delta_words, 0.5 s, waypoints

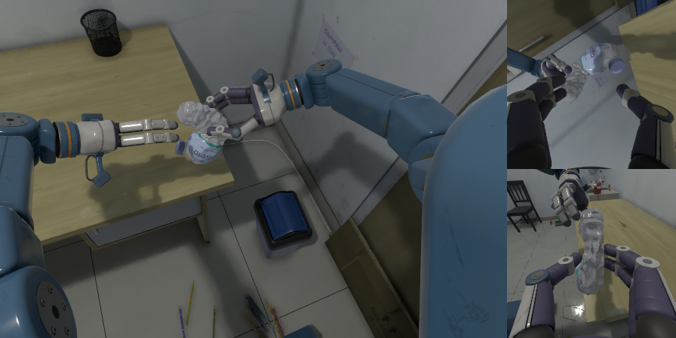R -36 535 443, -92 32 -21, -22 -2 97, 29, tips 0 -22 145, 12 24 146, -12 24 146. L -136 541 404, 80 42 42, -57 75 34, 75, tips 0 46 146, 12 -45 146, -12 -46 147. Camera 1500, 7 85 53, 100 -9 0

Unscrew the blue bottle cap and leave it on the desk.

R right 53 up 30 away 18 tipaway 6 ccw 13 tipleft 2 close 15t500510497i500493498m500491498 L right 20 down 18 away 18 tipaway 18 cw 14 tipleft 6 close 1i500500500m500500500
